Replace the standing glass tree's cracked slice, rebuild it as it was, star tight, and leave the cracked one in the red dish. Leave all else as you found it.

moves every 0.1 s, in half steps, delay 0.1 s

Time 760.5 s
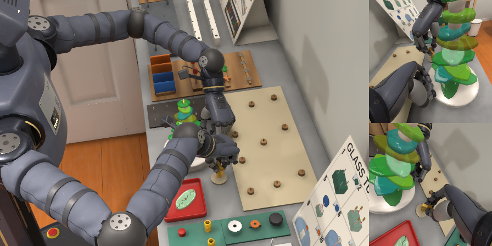C545 R502788499500600500573500569003t515537624i524555626m506556625r490540561l479540555e454733408 L495796529465591478447501585000t519462604i519446605m507457572r491460564l479461558e447754619

R502478500r500501497l500501498
R502472500
R502466500
R502456502500502500500i497490496r499501499l500501498
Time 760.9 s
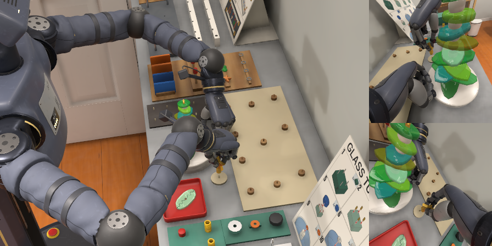C545 R503783499500600500573500569003t515537625i524555626m506556625r490541558l479540553e454731408 L495796529465591478447501585000t519462604i519446605m507457572r491460564l479461558e447754619

R502444502500510500500e501464504
R497422508500522502500
R490400513500536502500r500501499
R483388524500544500500
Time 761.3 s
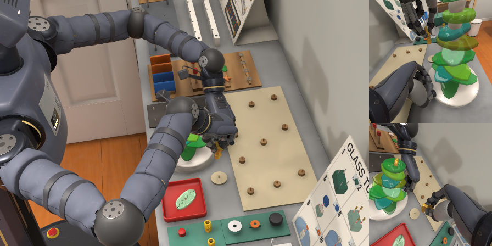C545 R502767500500600500580500559003t515537625i523555626m506556625r490541557l478541551e455724409 L495796529465591478448501585000t519462604i519446605m507457572r491460564l479461558e447755619

R473386537500546500500
R461392551500548500500e523414570
R451402562500548500500e519406585
R447424565498544502500
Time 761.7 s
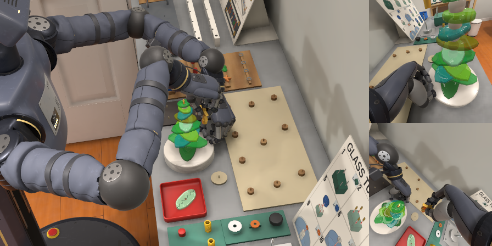C545 R494743509501600501596499528003t515537625i523555626m506556625r490542556l478541551e458708419 L495796529465591478448501585000t519462604i519446605m507457572r491460564l479461558e447754619

R449454562498538502500
R463482549500530500500
R478508531500518500500
R490520515500508502500
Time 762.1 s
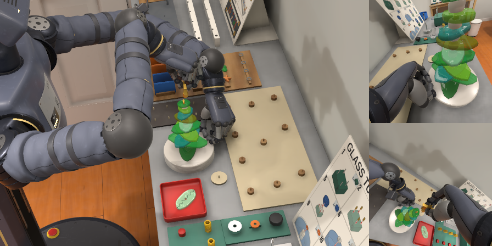C545 R484734521501600500600499502003t515537625i523555626m506556625r490542556l478541551e461694438 L495796529465591477448501585000t519462604i519446605m507457572r491460564l479461558e447755619

R497520504
R502516500 L498518502
R502510500
R502506500
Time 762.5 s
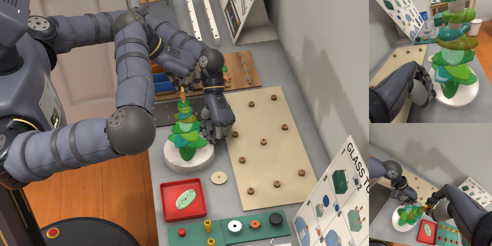C545 R483738522500600500600500500003t515537625i523555626m506556625r490542556l478541551e462695441 L495796529465591477448501585000t519462604i519446605m507457572r491460564l479461558e447755619

hold
hold
hold
R504500501
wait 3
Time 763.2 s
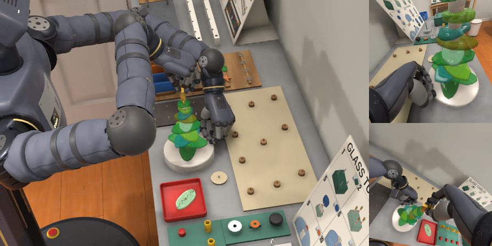C545 R483739522500600500600500500003t515537625i523555626m506556625r490542556l478541551e462695441 L495796529465591477447501585000t519462604i519446605m507457572r491460564l479461558e447755619

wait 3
R502502500
R504506501
R504508501
R504508501
R504508501
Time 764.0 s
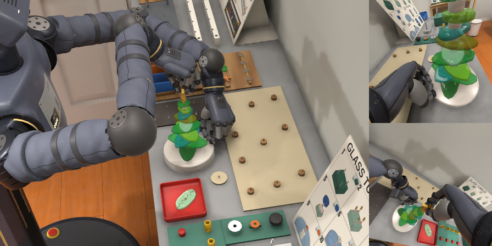C545 R483739522500600500600500500003t515537625i523555626m506556625r490542556l478541551e463696441 L495796529465591477447501585000t519462604i519446605m507457572r491460564l479461558e447755619

R504508501
R502506500
hold
hold
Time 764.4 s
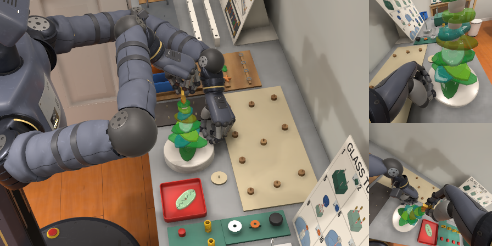C545 R483741522500600500600500500003t514537625i523554626m506556625r490542556l478541551e463696441 L495796529465591477447501585000t519462604i519445605m507457572r491460564l479461558e447755619

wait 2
R502502500500528500500
R502502500500556500500e489458549
R502502500498568500500t503518493i499491497r500501499e471428563
R502500500498572500500e464428568
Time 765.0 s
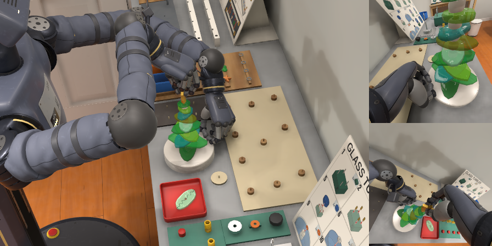C545 R483741522500600501599500485003t514537625i523554626m506556625r490542556l478541551e462692446 L495796529465591478447501585000t519462604i519446605m507457572r491460564l479461558e447755619

R502500498500562500500e470448558
R502500500500546500500
R502500500500524500500
hold
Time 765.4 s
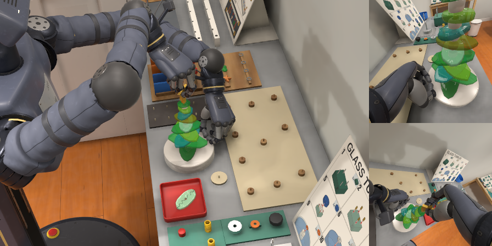C545 R483741522501600500578499438003t514537624i524554626m506557625r490543556l478541551e456681458 L495796529465591477448501585000t519462604i519445605m507457572r491460564l479461558e447755619

hold
R502500498t503513495i499495498m500493497
R501500496502498502500t501505499i500498499m500498499
R502502498505488509500t500499500i500501500m500501500
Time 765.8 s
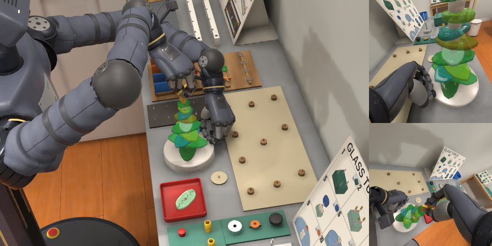C545 R483741522501600500577500436003t514537624i524554626m506557625r490543556l478541551e456681459 L495796529465591477448501585000t519462604i519445605m507457572r491460564l479461558e447755619

R508504503512478518500t499498500i499502500m499502500
R515506506520476529500t500497500i500503500m500503500
R521510509525478538500t500496500i500503500m500504500
R525512509525488540500t501489500i500515500m500511500r500498504l500500503e522542469
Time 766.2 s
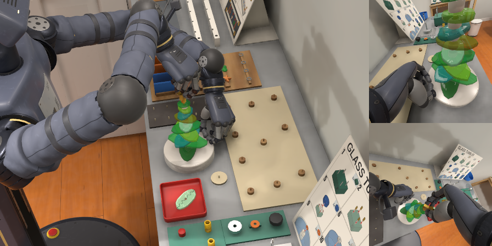C545 R483741523487599508583515447008t514535625i524557626m506559625r490543556l478541551e459685452 L495796529465591477447501585000t519462604i519445605m507457572r491460564l479461558e447755619

R526512504523496539500t501487500i499516499m500513500r500499504l500499503e519540478
R528512500516496530500t501490500i499512499m500510500r500498507l501498506
R533510494511494520500l500499504
R536506487505492509500m500501500r500500504l500500503
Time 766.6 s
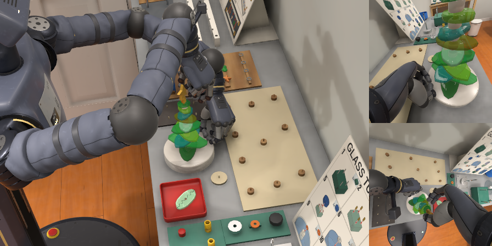C545 R488743524458588522578547458036t514521625i524572625m506572625r490541561l479540556e463694447 L495796529465591477447501585000t519462604i519445605m507457572r491460564l479461558e447755619

R536504477502492502500r500500502l500500502
R523504467500490500500t501504499r500500502
R509504463500490500500t499505499r500500502
R490504466500490500500t498505499r500500502l500500501
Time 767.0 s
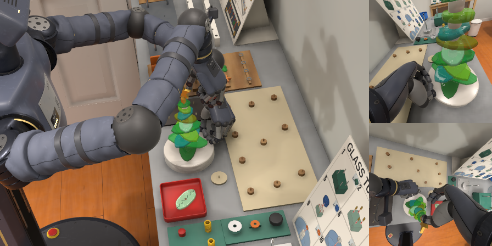C545 R493744519454587520579550465039t518519625i524572625m506573625r490541565l478540558e464698444 L495796529465591477448501585000t519462604i519445605m507457572r491460564l479461558e447755619

R475502474500490500500t496504499
R467500487500488500500
R465500503500488500500t496499500l501499501
R469502520500490500500t497496501
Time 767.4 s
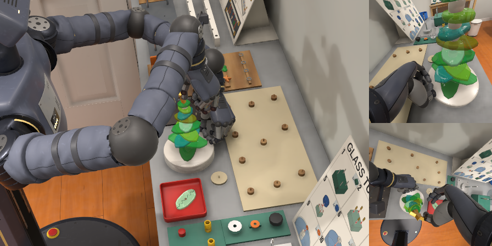C545 R488744514453587517582550471031t516527623i524572625m506573625r490541566l478540559e463699438 L495796529465591477448501585000t519462604i519445605m507457572r491460564l479461558e447755619

R477502533500490500500t498495501e503490523
R491502539500488500500t499494501
R504502541500490500500t501494501
R521502537500490502500
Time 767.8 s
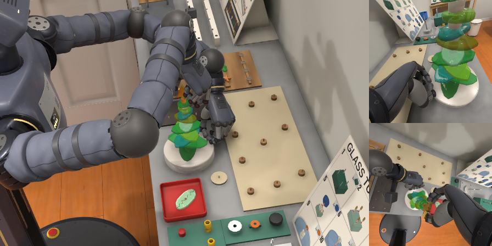C545 R483744521452587513584550478034t511523624i524572625m506573625r490541566l479539560e464697441 L495796529465591478447501585000t519462604i519445605m507457572r491460564l479461558e447754619

R532502529500490500500t504496501
R541502514500490500500t505499500
R543502498500490500500t505502500
R537502483500490500500t504505500
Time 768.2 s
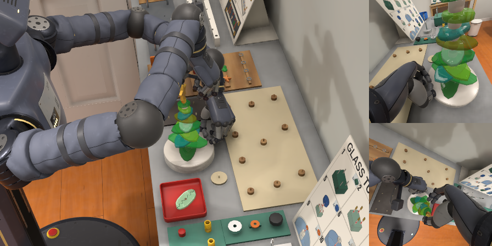C545 R490744526451587509585550485042t514515625i524572625m506573625r490541566l479539560e466699449 L495796529465591477447501585000t519462604i519445605m507457572r491460564l479461558e447754619

R526502471500490500500t502507499
R513502465500490500500t500508499
R499502464500490500500t498507499
R482502469500490500500t496505499e491496466
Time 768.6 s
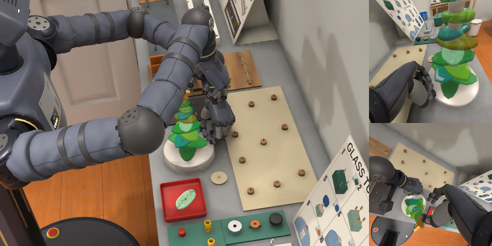C545 R494744520450587505586550491036t520521624i524572625m506573625r490541566l479539560e466700446 L495796529465591477448501585000t519462604i519445605m507457572r491460564l479461558e447755619

R471502478500490500500t495502500
R464500495500490500500t495498500
R464500511500490500500t495496501
R470502526500488502500t496494501
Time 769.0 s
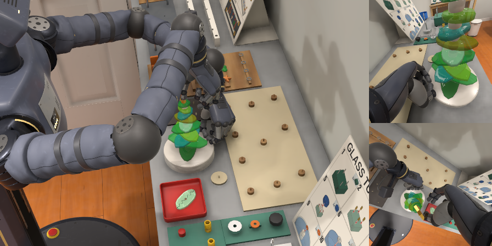C545 R487744517451587502587549498030t515527623i524572625m506573625r490541566l479539560e464700440 L495796529465591477448501585000t519462604i519445605m507457572r491460564l479461558e447755619

R481502536500488502500t498493501
R497502540500490500500t501493501
R510502542500490500500t503494501
R526502534500490500500t504496501
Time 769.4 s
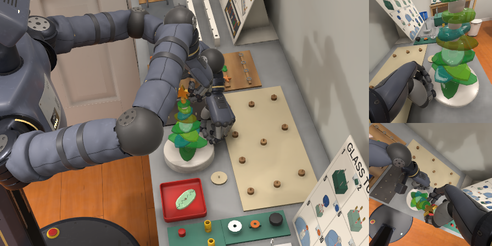C545 R484744524450587497587550505037t510520624i524572625m506573625r490541566l479539560e465700445 L495796529465591478448501585000t519462604i519445605m507457572r491460564l479461558e447755619

R535502523500490500500t505499500
R539502507500490500500t505502500
R539502493500490500500t504505500e501502506
R533502478500490500500t502507500
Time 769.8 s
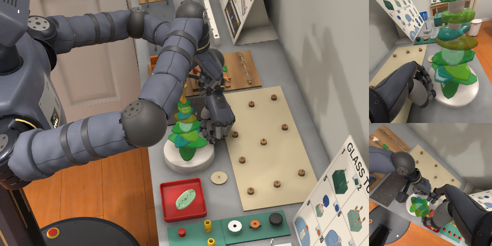C545 R490744527450587493586550512043t516514625i524572625m506573625r490541566l479539560e467701452 L495796529465591477447501585000t519462604i519445605m507457572r491460564l479461558e447755619

R522502469500490500500t500509499
R507502463500490500500t498508499
R491502462500490500500t495506499
R476502472500490500500t494502500
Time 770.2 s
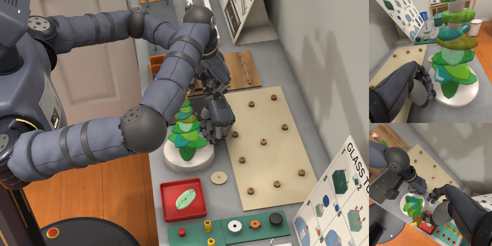C545 R494744522451587490585550518034t520523624i524572625m506573625r490541566l479539560e467702448 L495796529465591477448501585000t519462604i519445605m507457572r491460564l479461558e447755619

R470500484500490500500t495498500
R479500493t495496500
Rt497494500
Rt499494501
